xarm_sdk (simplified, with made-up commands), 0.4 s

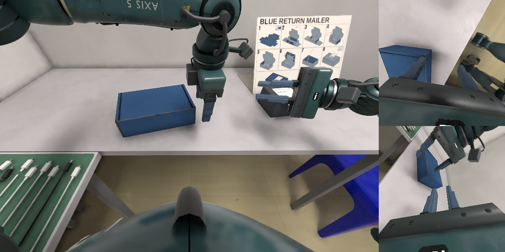R 440 -189 165, 37 92 -15, 30 3 95, 22. L 428 -37 128, 14 3 -99, -98 -13 -14, 80. Base. Head 0 45. Camera 111 0 364, 71 0 -71, 0 -100 0
right.set_servo_cartesian([439.6, -188.5, 165.3, 99.0, -15.4, 155.4])
right.set_gripper_position(172)
left.set_servo_cartesian([427.6, -36.8, 127.9, -172.1, 0.5, -82.2])
left.set_gripper_position(618)
base.move(0.0, 0.0, 0.0)
head.move(0.0, 45.0)

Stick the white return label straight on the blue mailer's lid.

right.set_servo_cartesian([439.3, -187.9, 165.4, 99.0, -15.3, 155.4])
left.set_servo_cartesian([427.9, -36.6, 128.3, -172.0, 0.4, -82.2])
base.move(-34.6, 4.4, -9.3)
